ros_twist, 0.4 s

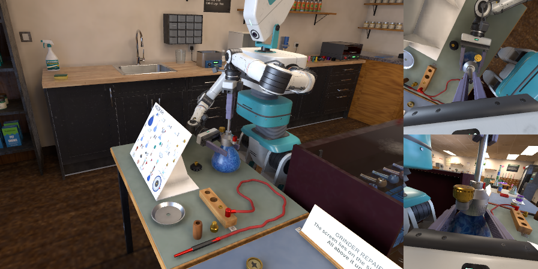R 280 104 101, -37 92 -14, 93 37 0, 85. L 290 81 267, 0 0 -100, -75 -66 0, 14. Base. Camera 907 1040 687, -41 -81 -42, -90 43 3

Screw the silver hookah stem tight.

right_twist: {linear: {x: 0.000, y: 0.000, z: 0.000}, angular: {x: 0.00, y: 0.00, z: 0.00}}
right_gripper: {position: 0.081}
left_twist: {linear: {x: -0.001, y: 0.000, z: -0.002}, angular: {x: 0.00, y: 0.01, z: -1.20}}
left_gripper: {position: 0.000}
cmd_vel: {linear: {x: 0.000, y: 0.000}, angular: {z: 0.000}}
